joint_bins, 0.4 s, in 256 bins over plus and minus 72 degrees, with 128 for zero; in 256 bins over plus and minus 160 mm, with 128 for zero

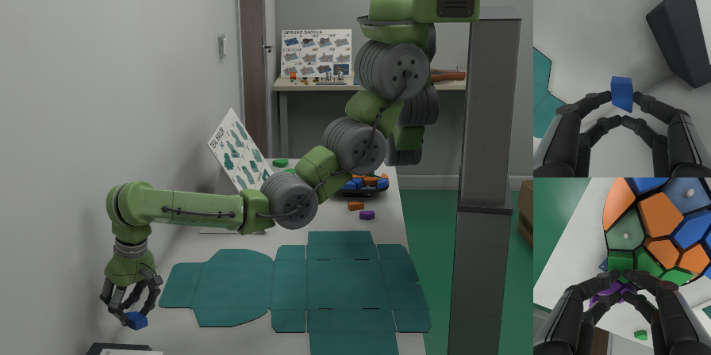R joints 69 -24 47 91 141 128 15, 244 -535 81, 18 -14 -97, 61 79 0, 3, tips 19 -10 146, 18 9 146, -18 8 146, -18 -8 146. L joints 37 28 17 60 150 123 -16, 554 490 86, 20 -11 -97, 49 87 0, 25, tips 19 20 146, 18 -21 146, -18 -7 142, -18 6 141. Torso joints 722. Base. Camera -60 1509 769, 28 -90 -34, -96 -28 -3

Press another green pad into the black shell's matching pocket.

128 130 121 127 134 118 133 11 128 128 128 128 128 129 128 128 128 128 128 128 127 128 128 128 127 128 128 20 128 128 128 128 128 128 128 128 128 128 128 128 128 128 128 128
